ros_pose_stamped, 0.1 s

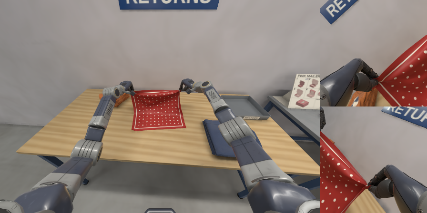R 840 -165 1030, 47 26 -84, 74 40 54, 0, tips 17 41 124, 24 48 125, 6 46 125, -10 43 56, -22 42 51. L 812 212 1031, 53 -10 -84, -83 15 -54, 0, tips 15 -41 124, 24 -48 125, 6 -47 125, -10 -43 56, -22 -42 51. Base. Head 0 40. Camera 121 0 1465, 76 0 -65, 0 -100 0
right_pose: {position: {x: 0.8399, y: -0.1653, z: 1.0300}, orientation: {x: 0.491, y: 0.824, z: 0.242, w: 0.143}}
right_gripper: {position: 0.0000}
right_thumb: {thumb_x: 0.0173, thumb_y: 0.0407, thumb_z: 0.1243}
right_index: {index_x: 0.0243, index_y: 0.0478, index_z: 0.1249}
right_middle: {middle_x: 0.0060, middle_y: 0.0465, middle_z: 0.1255}
right_ring: {ring_x: -0.0100, ring_y: 0.0434, ring_z: 0.0557}
right_little: {little_x: -0.0218, little_y: 0.0419, little_z: 0.0507}
left_pose: {position: {x: 0.8122, y: 0.2118, z: 1.0313}, orientation: {x: -0.616, y: 0.735, z: -0.217, w: 0.181}}
left_gripper: {position: 0.0000}
left_thumb: {thumb_x: 0.0145, thumb_y: -0.0407, thumb_z: 0.1244}
left_index: {index_x: 0.0244, index_y: -0.0482, index_z: 0.1251}
left_middle: {middle_x: 0.0062, middle_y: -0.0469, middle_z: 0.1251}
left_ring: {ring_x: -0.0101, ring_y: -0.0428, ring_z: 0.0556}
left_little: {little_x: -0.0219, little_y: -0.0417, little_z: 0.0510}
base: {forward: 0.0000, left: 0.0000, turn_left: 0.000}
head: {pan: -0.001, tilt: 0.701}

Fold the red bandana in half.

right_pose: {position: {x: 0.8377, y: -0.1663, z: 1.0131}, orientation: {x: 0.489, y: 0.822, z: 0.252, w: 0.149}}
right_gripper: {position: 0.0003}
right_thumb: {thumb_x: 0.0209, thumb_y: 0.0806, thumb_z: 0.1006}
right_index: {index_x: 0.0166, index_y: 0.0279, index_z: 0.1140}
right_middle: {middle_x: 0.0033, middle_y: 0.0267, middle_z: 0.1112}
right_ring: {ring_x: -0.0101, ring_y: 0.0437, ring_z: 0.0556}
right_little: {little_x: -0.0214, little_y: 0.0419, little_z: 0.0507}
left_pose: {position: {x: 0.8065, y: 0.2098, z: 1.0145}, orientation: {x: -0.617, y: 0.729, z: -0.228, w: 0.188}}
left_thumb: {thumb_x: 0.0206, thumb_y: -0.0809, thumb_z: 0.1005}
left_index: {index_x: 0.0166, index_y: -0.0278, index_z: 0.1144}
left_middle: {middle_x: 0.0033, middle_y: -0.0269, middle_z: 0.1117}
left_ring: {ring_x: -0.0106, ring_y: -0.0423, ring_z: 0.0560}
left_little: {little_x: -0.0213, little_y: -0.0409, little_z: 0.0513}
base: {forward: 0.0001, left: 0.0000, turn_left: 0.000}
